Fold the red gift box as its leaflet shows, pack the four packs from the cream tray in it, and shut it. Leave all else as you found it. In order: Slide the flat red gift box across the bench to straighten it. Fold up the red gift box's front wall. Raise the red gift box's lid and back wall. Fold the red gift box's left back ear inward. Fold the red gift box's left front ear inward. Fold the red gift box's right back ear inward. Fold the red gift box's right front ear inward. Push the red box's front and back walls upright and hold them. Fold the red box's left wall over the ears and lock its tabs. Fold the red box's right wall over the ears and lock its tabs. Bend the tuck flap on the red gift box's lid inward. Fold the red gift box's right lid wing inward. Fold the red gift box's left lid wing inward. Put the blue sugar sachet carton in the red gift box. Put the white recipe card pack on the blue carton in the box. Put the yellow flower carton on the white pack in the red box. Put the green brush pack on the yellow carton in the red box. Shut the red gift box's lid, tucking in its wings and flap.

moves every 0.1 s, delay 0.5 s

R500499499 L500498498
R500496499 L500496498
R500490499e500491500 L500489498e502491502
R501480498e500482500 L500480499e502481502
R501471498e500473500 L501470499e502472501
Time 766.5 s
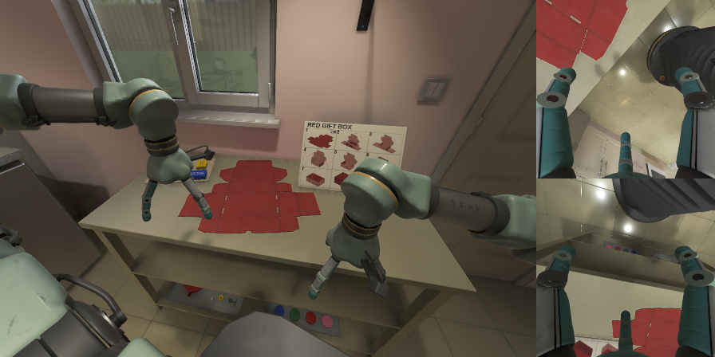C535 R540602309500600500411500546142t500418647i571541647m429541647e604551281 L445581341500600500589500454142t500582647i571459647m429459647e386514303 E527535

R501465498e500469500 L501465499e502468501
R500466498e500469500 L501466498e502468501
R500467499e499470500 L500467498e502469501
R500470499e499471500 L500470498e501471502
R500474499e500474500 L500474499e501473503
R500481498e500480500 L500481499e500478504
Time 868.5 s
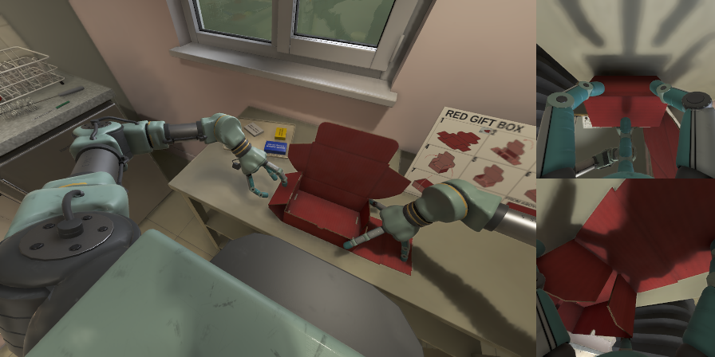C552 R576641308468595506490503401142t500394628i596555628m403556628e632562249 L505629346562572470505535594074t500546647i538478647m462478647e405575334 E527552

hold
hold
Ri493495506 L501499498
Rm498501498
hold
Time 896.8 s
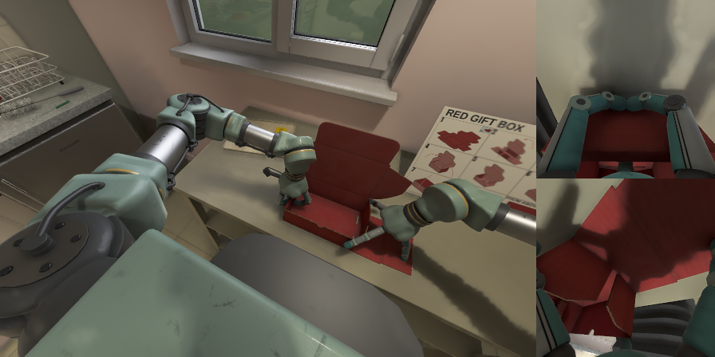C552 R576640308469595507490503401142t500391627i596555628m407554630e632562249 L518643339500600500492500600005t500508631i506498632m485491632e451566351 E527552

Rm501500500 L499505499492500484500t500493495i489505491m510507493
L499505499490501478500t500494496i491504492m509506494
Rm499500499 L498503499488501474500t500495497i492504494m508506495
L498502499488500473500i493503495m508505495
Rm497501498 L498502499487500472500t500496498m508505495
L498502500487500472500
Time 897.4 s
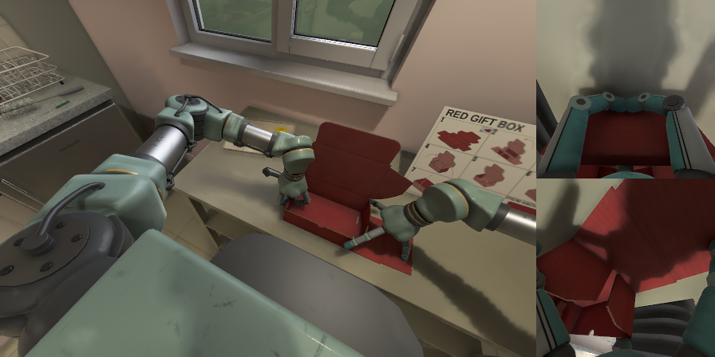C552 R576640308469595506490503401142t500391627i595555629m405555629e632562249 L518643339505600497492503600005t500507631i506498631m485491632e447568350 E527552

L498504500487500474500i494502496
Ri493495506m501500500 L498506500491500480500m509505493
Rt500501500 L499509500
Rm501500501 L499512499t500497499
L499515499t500497500
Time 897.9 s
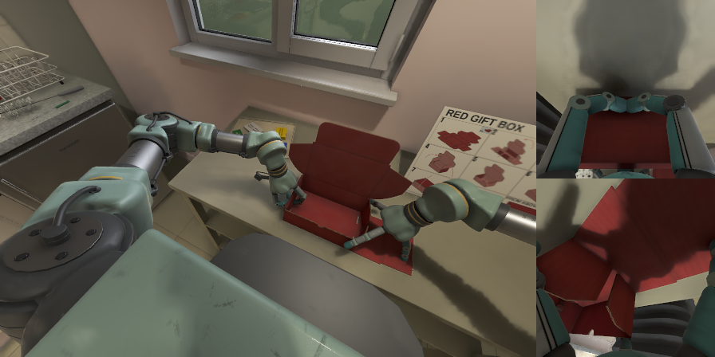C552 R576640308469595506490503401142t500391627i595555629m403556628e632562249 L519644339538591482497521598007t500508630i506498631m482490634e428577344 E527552

Rm499500499 L499518499m510507493
Ri494496506 L499520499i494503498
L499522498
L498523498
Rt500499499
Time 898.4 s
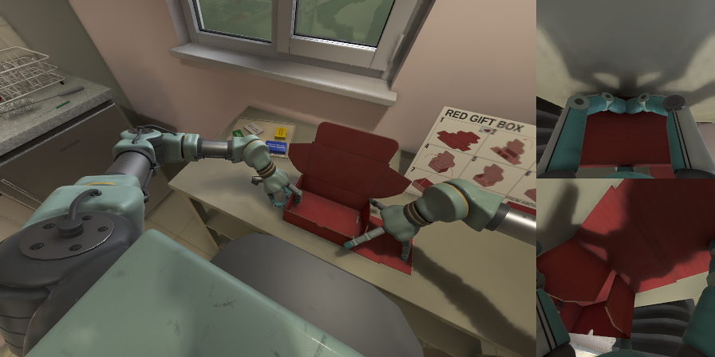C552 R576640309469595507490504401142t500392627i595555629m404556628e632562250 L519645340553581476501528596008t500507629i506497629m480488634e421582341 E527552

Rm499501499
hold
L498520497t500498500i495503498m512508496
Rt500498499 Lt500500501i497502500m509507497
L498520497
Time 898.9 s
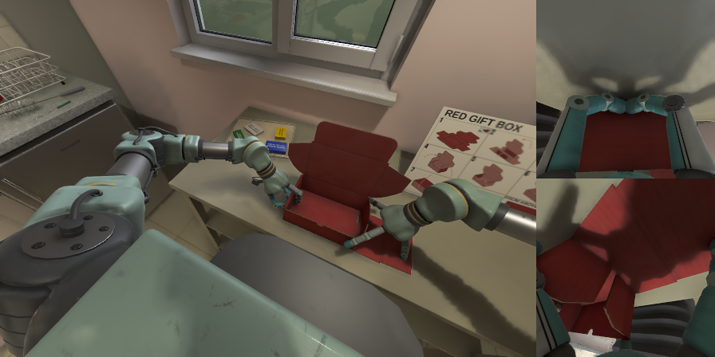C552 R577640309468594507490504401142t500392627i596555628m405555629e632562250 L520646341553581476501527596010t500507629i506497630m479486632e421583341 E527552

hold
L498518497
Ri492496506 L498514497
L498510497
L498504497498499502500
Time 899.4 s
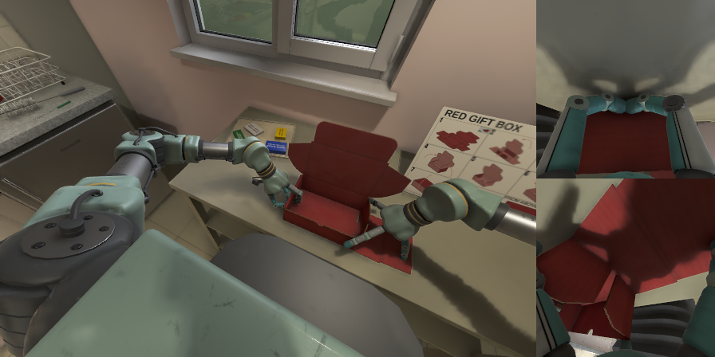C552 R577640310468594507490504401142t500391627i596555628m404555628e632562251 L520646341553581477501527596011t500507629i506497630m478486632e422583341 E527552

Ri493496506 L498502497e502497502
hold
Rt500501500i494496506m501499501 L499503498499500501500m509506497
Lt500498500i496501498m510506496
Lt500497499i495501497m510507495
Lm511507495
